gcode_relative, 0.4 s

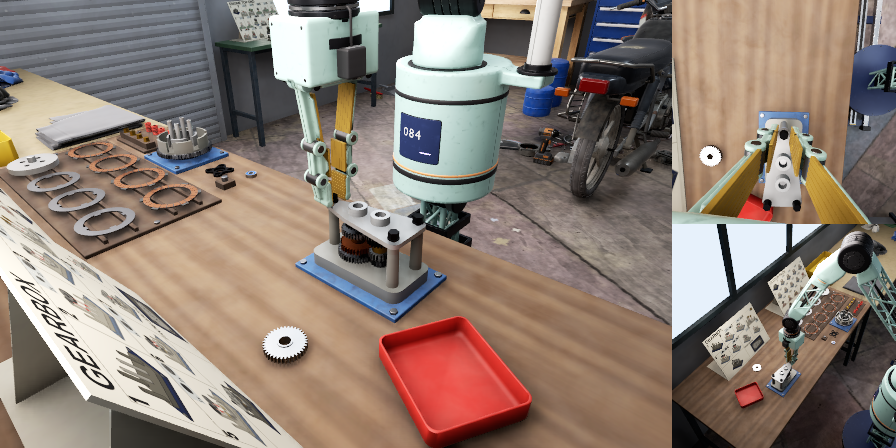R 643 191 948, 0 0 -100, -99 10 0, 22. Base. Camera 1080 636 1245, -61 -61 -50, -69 72 -3

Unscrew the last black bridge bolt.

G91 G1 X0.0 Y0.0 Z0.0 A0.0 B0.0 C-35.3 S22.0
